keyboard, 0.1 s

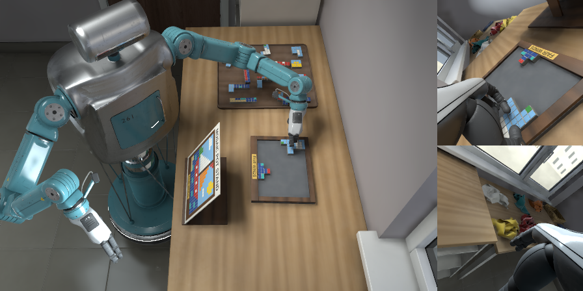R -332 1069 428, 0 100 0, 65 0 -76, 96, tips 15 -12 123, 21 106 124, 4 106 125. L 261 1262 917, -1 100 0, 3 0 100, 14, tips 18 -26 106, 18 -67 108, 6 -45 63. Base. Camera 1299, -1 82 58, 100 2 0

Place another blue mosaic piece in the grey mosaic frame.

L> a4 r1 w16 q1 z15 thumb 0 2 0 index -1 -3 1 middle 0 0 1
